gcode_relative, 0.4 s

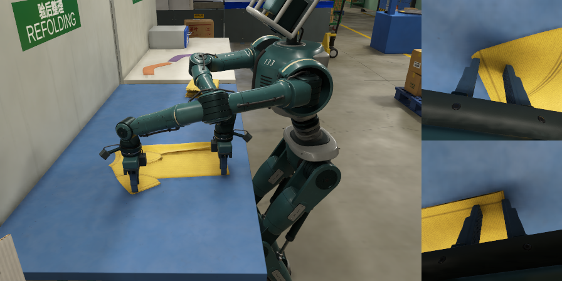R 290 137 817, 1 -1 -100, 3 100 0, 30. L 600 213 820, 0 -1 -100, -1 -100 1, 36. Base. Camera 451 1260 1477, -9 -90 -43, -99 11 -1

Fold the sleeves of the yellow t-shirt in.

T1 G91 G1 X0.0 Y-0.1 Z-4.8
T2 G91 G1 X-0.2 Y0.1 Z-6.9
